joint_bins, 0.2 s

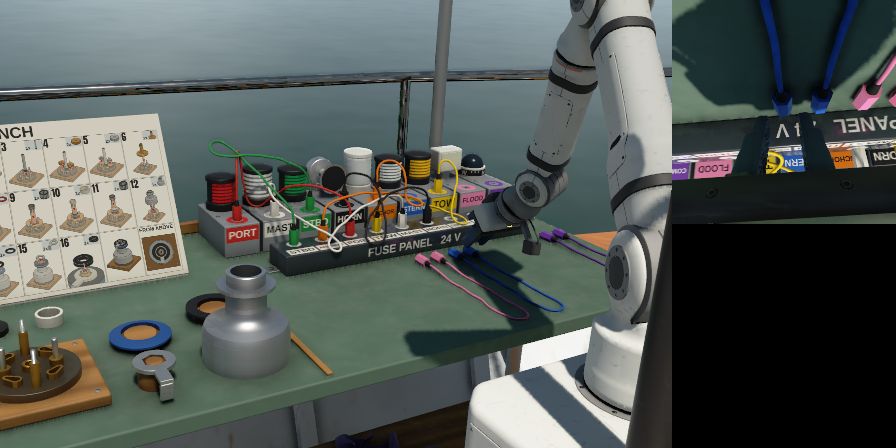R joints 24 35 122 -42 -25 22, 620 -174 887, 70 1 -71, -1 100 0, 25. Torso joints 497. Camera -517 771 1429, 82 -46 -34, -48 -88 3

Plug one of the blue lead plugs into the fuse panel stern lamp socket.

127 134 126 135 125 121 59 128
